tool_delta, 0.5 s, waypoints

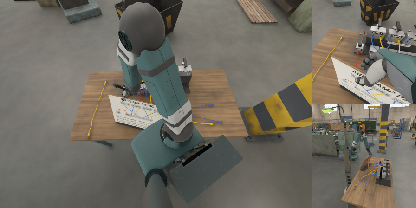R -216 696 403, -52 82 -26, 18 40 90, 36, tips 15 22 125, 21 72 125, 4 72 125. Base. Head -30 63. Camera 1811, 0 89 45, 100 0 0

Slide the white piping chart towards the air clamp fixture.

R496500516500500500501t500500500i500500500m500500500 B500500500 E501500
